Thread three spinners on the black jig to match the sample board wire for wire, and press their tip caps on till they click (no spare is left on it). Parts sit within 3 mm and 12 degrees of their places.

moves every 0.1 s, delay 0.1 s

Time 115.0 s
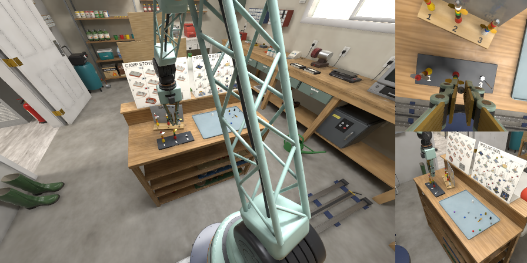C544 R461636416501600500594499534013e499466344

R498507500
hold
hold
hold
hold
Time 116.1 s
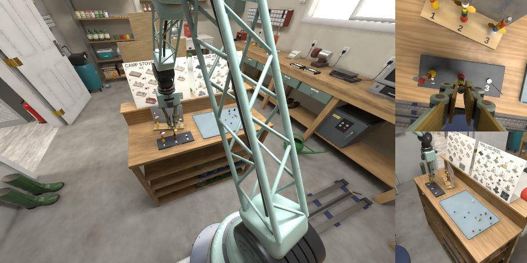C544 R459641415500600500594500534013e497468346

hold
hold
R500508500
R500515500500500500515
R500513500
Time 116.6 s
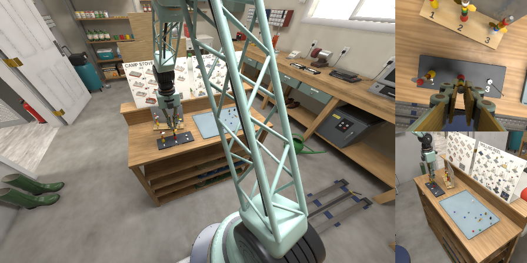C544 R459644415500600500594500534013e496469347

hold
hold
hold
hold
hold
R500486500500500500506
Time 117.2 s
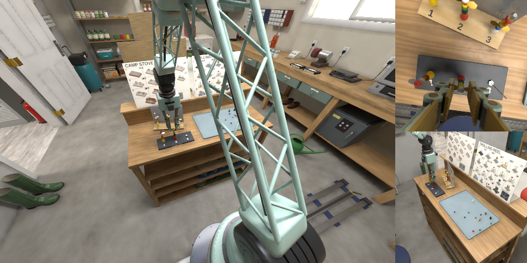C544 R459646415500600500594500534028e495470349

R502472502
R509470508
R516479518
R527489528
R536496536
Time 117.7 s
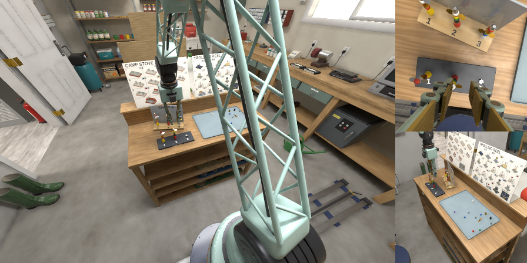C544 R462635419500600500594500534034e501466345

R539503541
R540505541
R540508540
R539512540
R538515539
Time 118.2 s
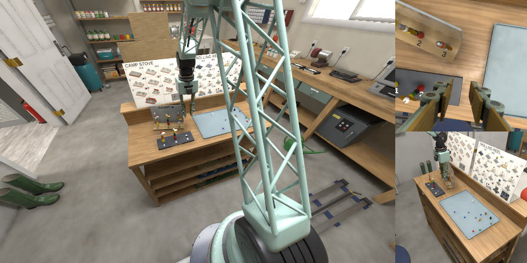C544 R483635440499600499594502534034e512472358

R538517538
R538519539
R538519539
R538519538
R538519538
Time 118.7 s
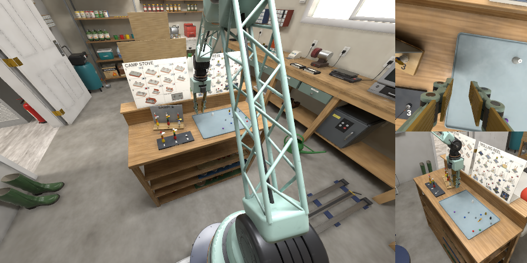C544 R506645462499600498594502534034e522483374

R537519539
R537518538
R535520536
R532522533
R525522526
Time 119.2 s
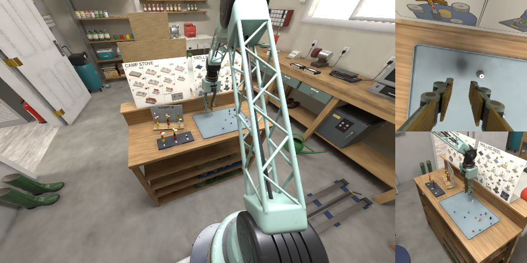C544 R524654481499600498594502534034e533498389

R519521519
R511519512
R505515506
R501508502
hold
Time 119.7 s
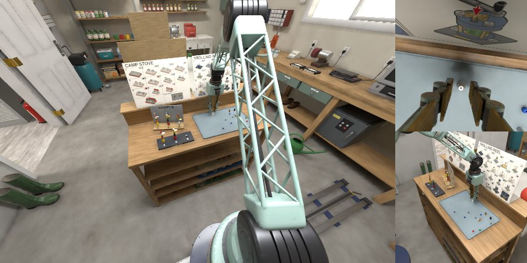C544 R533665490499600499594501534034e538509397

hold
hold
R500510500
R500519500
R500521500
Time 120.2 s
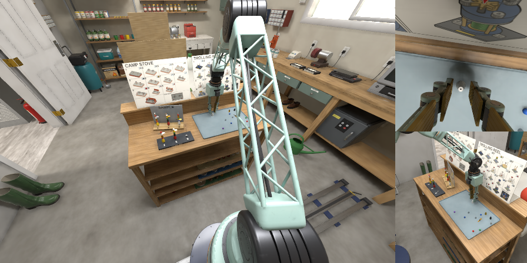C544 R533668490500600500594500534034e538509397

R500514500
R500506500
hold
hold
R500500500500500500480
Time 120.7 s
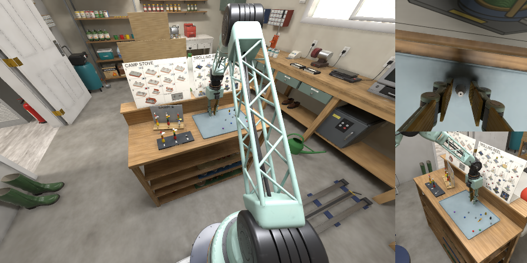C544 R533673490500600500594500534034e537513399

hold
hold
hold
hold
hold
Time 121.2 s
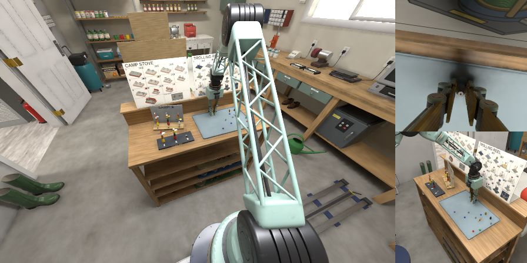C544 R533673490500600500594500534019e537513399

R500500500500500500494
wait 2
R500486500
R499471499
R495464493
R489469487
R480473476
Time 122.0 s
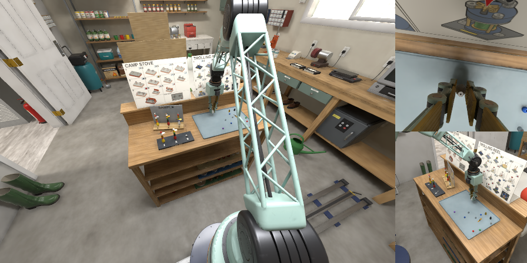C544 R532663489500600501594500534019e537506395

R473474467
R469478462
R469481460
R469483460
R468482460
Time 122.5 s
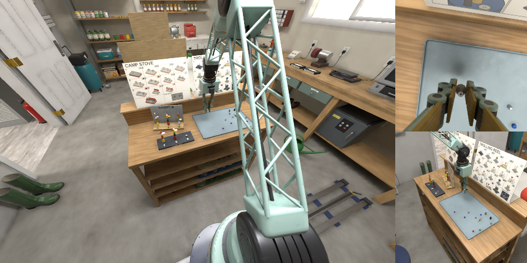C544 R519650471500600502594499533019e529489380

R468482460
R468482460
R468483460
R468483460
R468485460
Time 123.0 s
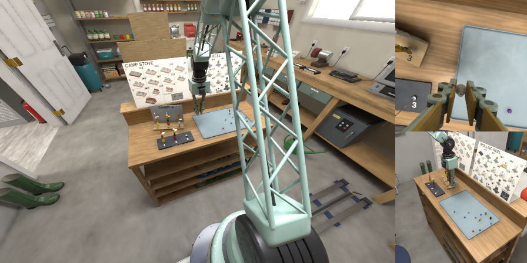C544 R501640450500600502594499533019e520475364

R468487460
R469491461
R472495464
R477502471
R482509479
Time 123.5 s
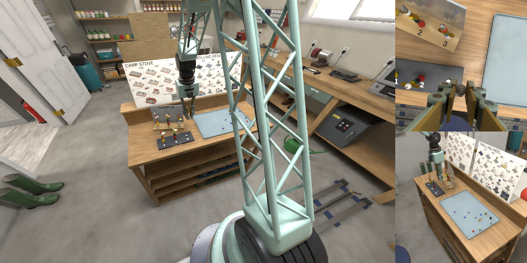C544 R484634429501600502594499533019e512466349

R490513488
R495512495
R499507499
R500503500
hold
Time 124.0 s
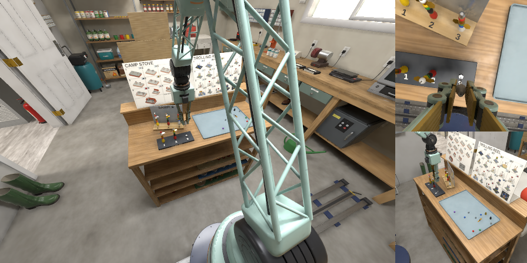C544 R479639422500600500594500534019e508467349

hold
hold
R500502500
R500503500
R500505501
